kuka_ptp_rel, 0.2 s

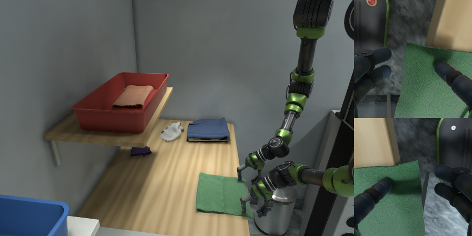R joints -62 -28 85 -65 -52 -75, 254 -115 14, 20 -1 -98, -98 4 -20, 50, tips 0 -34 145, 12 33 147, -12 33 147. L joints -67 -24 83 -62 -59 -72, 257 88 13, 21 1 -98, 97 11 21, 50, tips 0 34 145, 12 -33 146, -12 -33 146. Torso joints 802. Base. Camera 470 873 806, 12 -90 -43, -99 -14 0

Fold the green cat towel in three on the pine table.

R: PTP_REL {A1 -9.71, A2 1.26, A3 -5.18, A4 -5.10, A5 -8.64, A6 10.94}
R: GRIP(50.2)
L: PTP_REL {A1 -8.20, A2 1.46, A3 -5.42, A4 -5.23, A5 -7.55, A6 10.52}
L: GRIP(50.2)
